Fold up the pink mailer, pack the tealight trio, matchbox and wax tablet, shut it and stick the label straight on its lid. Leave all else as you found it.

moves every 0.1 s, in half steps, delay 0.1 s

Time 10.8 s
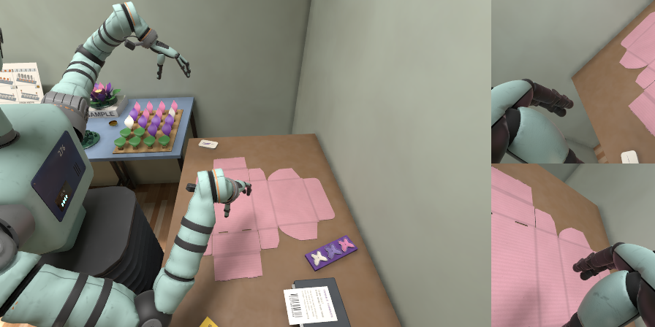C543 R490638362501600501556498583080t513490603i518589604m503590605e448632286 L434579456499600500402499482081t513510603i518411604m503410605e353570480

hold
hold
L498500499
L500516511
L502544525501498498500e493544506
L505576533e492572508
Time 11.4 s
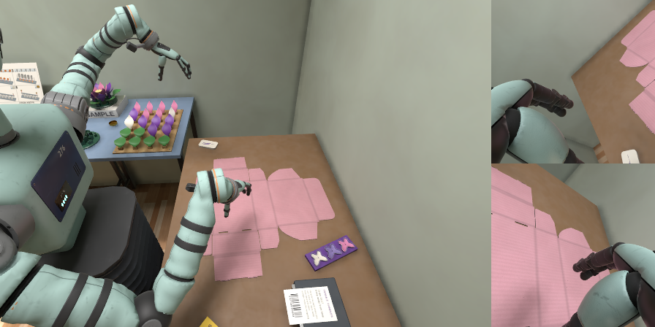C543 R490638362501600501556498583080t513490603i518589604m503590605e448632286 L435584459500600500402500481081t513510603i518411604m503410605e352575480

Re499498502 L511606529500502500500e494594504
L519632512500510500500e503612497
L528646480499518497500e512632488
L537646440498526495500e528638475
L545634402500534491500e540636463
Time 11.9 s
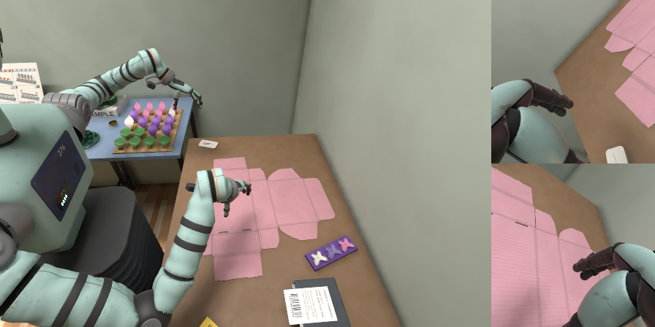C543 R490638362501600501556498583080t513490603i518589604m503590605e448632287 L442621458501600499400501494081t513510603i518411604m503410605e354607478

L547608372499540487500e549624452
L541576356498540484500e554606445
L532548361497538481500e550586445
L521526385497530481500e540564454
L512510422498520488500e528538471
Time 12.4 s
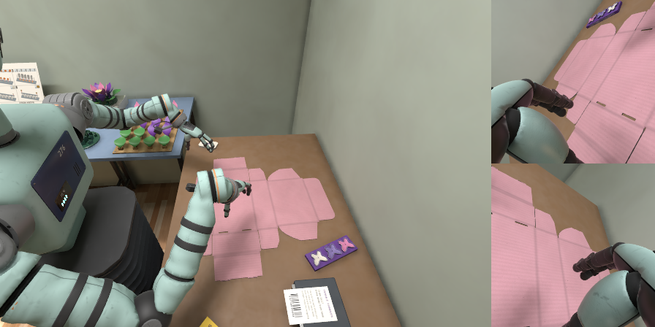C543 R490638362501600501556498583080t513490603i518589604m503590605e448632287 L453641424514599496405515528081t513510603i518411604m503410605e367633465

L503500462498510495500
L498498488499504497500
hold
L498496499
hold
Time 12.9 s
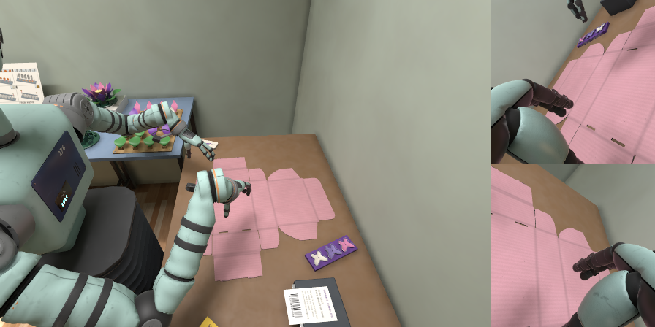C543 R490638362501600501556498583080t513490603i518589604m503590605e448632287 L454642419516599495407517532081t513510603i518411604m503410605e369635463

hold
hold
L497494497
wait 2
L498496499
Lm500501500
Li498500500m500516499
Li497500500m500537488
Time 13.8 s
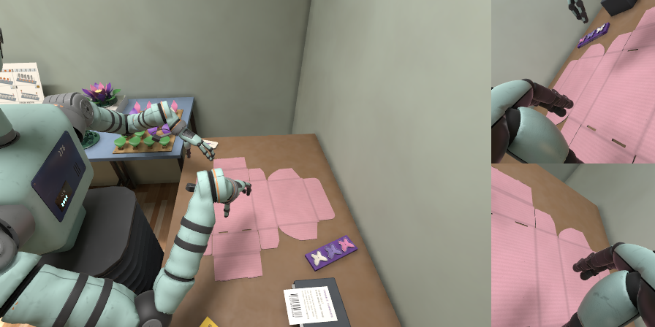C543 R490638362501600501556498583080t513490603i518589604m503590605e448632287 L454641419516599495407517532081t513510603i518411604m503411605e369634464

Li496500500m501547468
Li497500500m502536463
Li498500500m501517472
hold
Lm500502494
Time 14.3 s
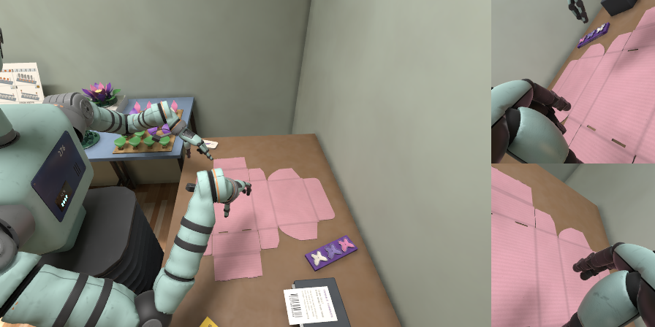C543 R490638362501600501556498583080t513490603i518589604m503590605e448632287 L454641419516599495407517532061t513510603i513411604m505463567e369634464

Li500501500m500500496
R503514519500494500500 L497512472t500494501i500506501
R510542552500482500500 L495538432t500491499i499510497
R516562568502474501500 L492554412t500488495i500515490e511560435
R516570568503474499500 L492558407t500487488i500513487
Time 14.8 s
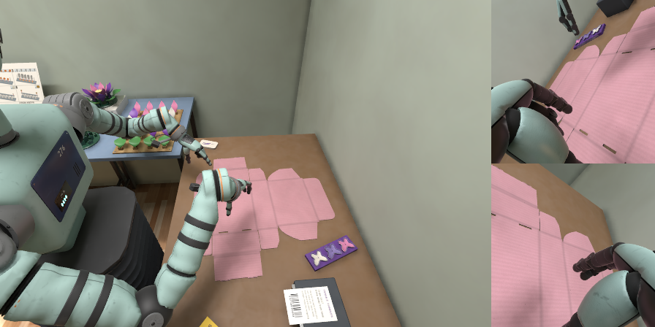C543 R492644370500600501548499588080t513490603i518589604m503590605e448632294 L453648409516599495407517532049t513503604i513421604m505463563e371642455

R511578550501478498500e501496527 L485566415t500489490i500506493
R503590528501482498500e499500506 L476576429498500499500t500492498i500505500m500500499
R500570509503488499500e496504498 L479558452t500500498i500501498m501500500
R498530499 L487524479t500498498i500501499
Lt500491497i501508497m500500498
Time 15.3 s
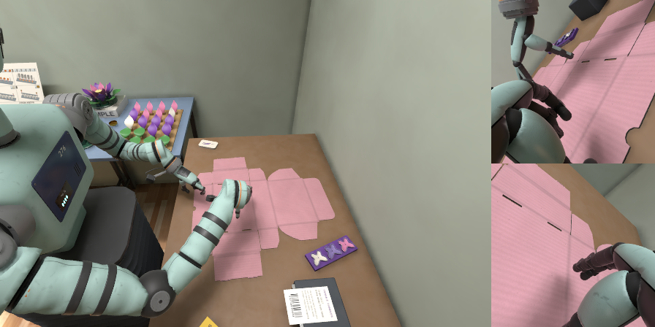C543 R494665379500600502533499595080t513490603i518589604m503590605e447632297 L450665391516598494407517532031t513491595i513432594m505463562e365651442

R498498499501500498500 Lt500501498i500499498m499500500
Lt500500499i500499500
R498498499 Lt500504498i499495499m500500501
R498512499 L501510498
R501534498 L503532499502498501500i500499499
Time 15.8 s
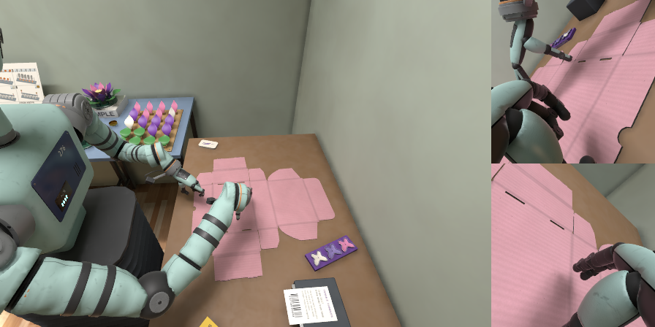C543 R494665380501600502533498595080t513490603i518589604m503590605e447633297 L450665392517598494407518532029t513489591i513432592m505463562e364651442

R501542498e495506502 L502532501
R500536500e503498497 L500514500
R500522500e506494496
R499508497
hold
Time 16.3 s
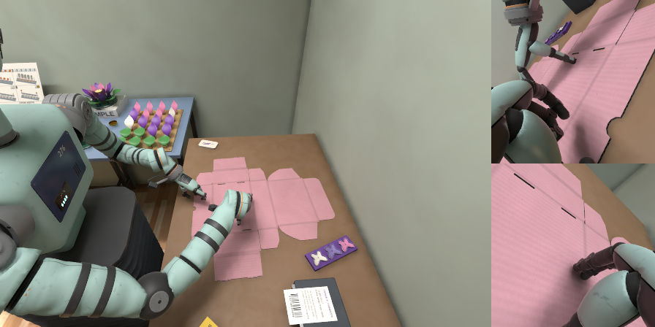C543 R495674380501600503533497595080t513489603i518589604m503590605e447633296 L450671392516599495407517531030t513490591i513431591m505463562e363652441

hold
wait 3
Rt500501500
Rm500499501
hold
hold
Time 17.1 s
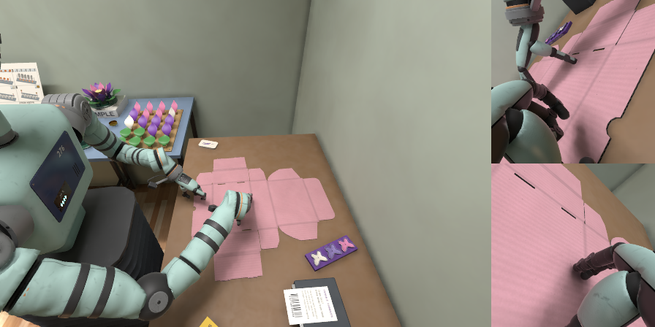C543 R495674380501600503532497595080t513489603i518589604m503590605e447633296 L450671392516599495407517531030t513490591i513431591m505463562e363652441

Rt500502501m500499502
hold
hold
R499512497 L501506498
R499522497 L501522498500502500500
R499526497 L502526501
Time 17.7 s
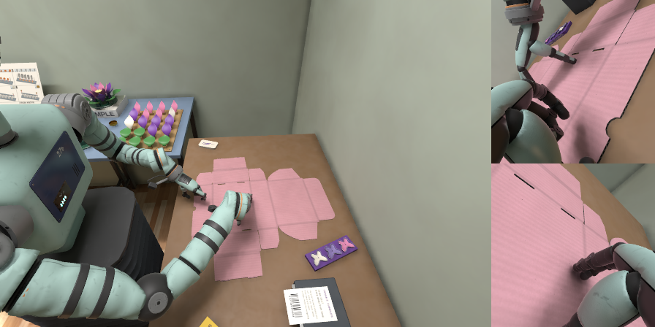C543 R495674380502600504532496594080t513489603i518589604m504590606e446633296 L450672391516599495407517531030t513490591i513431591m505463562e362652441

Rt501503501 L504520502
Rm500500501 L510512502
L517504501
L519500502
Rm501500500 L516500503
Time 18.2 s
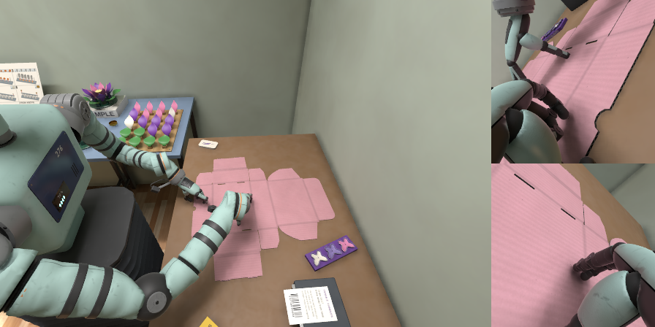C543 R494674380502600504533496594080t512488603i518589604m503590605e447633297 L452676392516599495407517532030t513490591i513431591m505463562e364652441

Rt502504501 L512500503
Lt499499500
hold
Rt503505502m501499502 Lt497498499
Lt497497499
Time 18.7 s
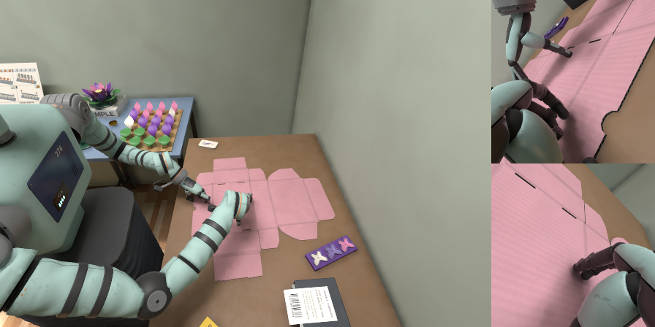C543 R494674380502600503533497594080t512488603i518589604m503590604e447633297 L453676392516599495407517532032t515492591i513431591m505463562e365652441

Rm502499502
Lt496497499
Rt503505501 L513502501t496497499
Rt504505501 L514502502t496496499
Rm502498502
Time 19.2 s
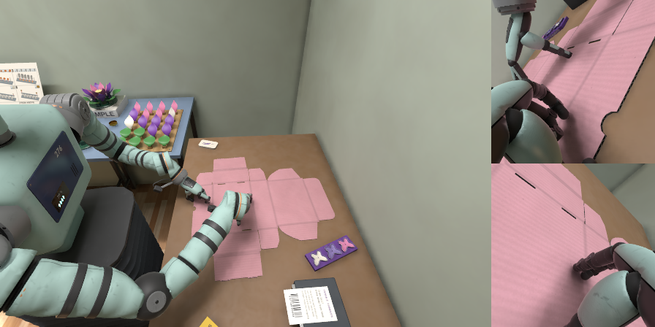C543 R494674380502600503533497594080t512489603i518589604m503591605e447633297 L453676392516599495407517532032t514492591i513431591m505463562e365652441

L513502501
Lt495494498
L513502501499502497500
Rm502497502
Rt505505501 Lt495493498
Rm503496501
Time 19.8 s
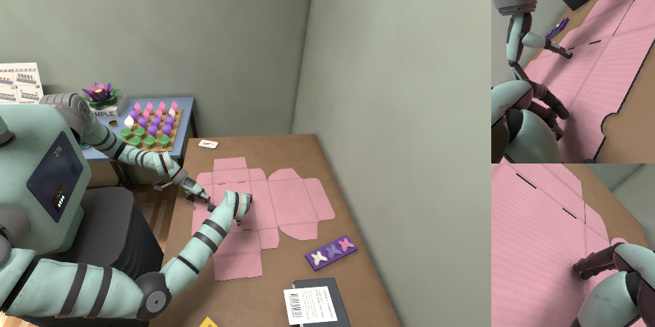C543 R494674379502600503533497594080t512490603i518589604m503591606e447633297 L453676392517598495407517532032t513492591i513431591m505463562e365652441

Lt495493497
Rt505504500m503495501 L510498502500500489500t495492497
L506490501501500477500
Rm503494502 L503480499503500468500
Rt506504501 L503470499504500465500t498494497
Rm503493502 L509462500504502467500t498495497
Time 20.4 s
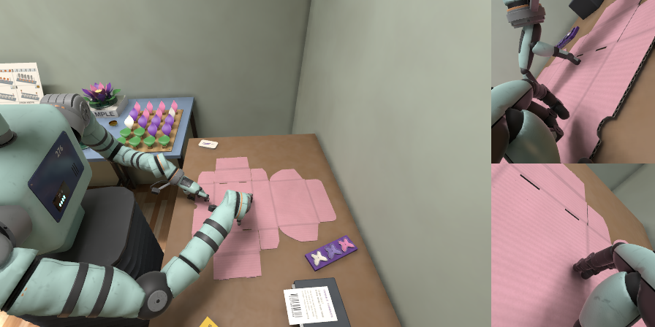C543 R495674380502600502533497594080t513490602i518589604m503592605e447633297 L453673392534594497411533532029t511489591i513431591m505463562e356652440

Rt505504501 L517456501501502472500t499496497
Rt505504501 L528454501501500483500t501502500
Rm503493502 L536454503t503505502
Rm503492502 L529466504t503505502
L514484502t502504501
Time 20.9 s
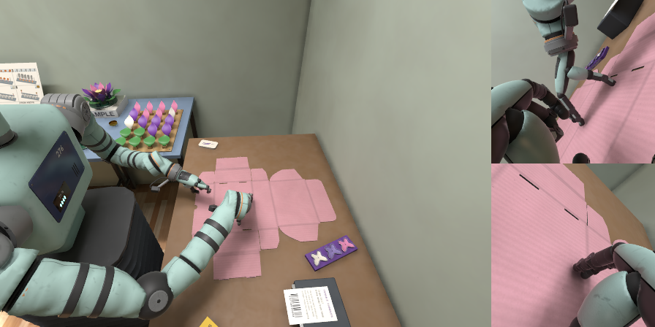C543 R495674380502600502533497594080t514489602i518589604m504591605e447633297 L460661392549587498418547533028t511487590i513431591m505463562e361652440

Rm502492502
Rt503505501
Rm502491502
hold
Rm502491503 L500500500
Rt503505501
Rm502490503 L502500501
